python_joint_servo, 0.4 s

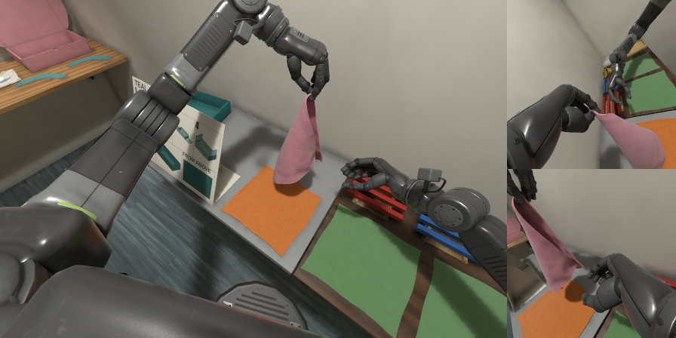R joints 18 56 -30 117 66 -35 52, 442 -150 985, 3 78 -62, 100 1 6, 31, tips 15 24 124, 21 70 125, 4 70 125, -13 71 122, -27 72 110. L joints 77 16 -44 70 98 -86 -43, 517 -3 1170, -1 -26 -96, 5 96 -26, 0, tips 15 -54 119, 26 -55 125, 4 -51 123, -12 -50 122, -27 -52 109. Torso joints 359. Base. Head 14 52. Camera 68 17 1443, 59 15 -79, 24 -97 0
right.servo_j([0.316, 0.978, -0.527, 2.045, 1.157, -0.612, 0.900])
right.gripper.move(0.031)
right.move_thumb(0.015, 0.024, 0.124)
right.move_index(0.021, 0.070, 0.125)
right.move_middle(0.004, 0.070, 0.125)
right.move_ring(-0.013, 0.071, 0.122)
right.move_little(-0.027, 0.072, 0.110)
left.servo_j([1.335, 0.279, -0.765, 1.220, 1.717, -1.504, -0.754])
left.gripper.move(0.000)
left.move_thumb(0.015, -0.054, 0.119)
left.move_index(0.026, -0.055, 0.125)
left.move_middle(0.004, -0.051, 0.123)
left.move_ring(-0.012, -0.050, 0.122)
left.move_little(-0.027, -0.052, 0.109)
torso.move(0.359)
base.move(0.000, 0.000, 0.000)
head.move(0.245, 0.909)

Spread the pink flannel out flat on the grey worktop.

right.servo_j([0.229, 0.799, -0.446, 2.053, 0.809, -0.653, 1.194])
right.move_little(-0.027, 0.073, 0.110)
left.servo_j([1.337, 0.278, -0.765, 1.220, 1.718, -1.505, -0.754])
left.move_thumb(0.019, -0.072, 0.108)
left.move_index(0.020, -0.039, 0.118)
left.move_middle(0.005, -0.047, 0.120)
left.move_little(-0.027, -0.053, 0.109)
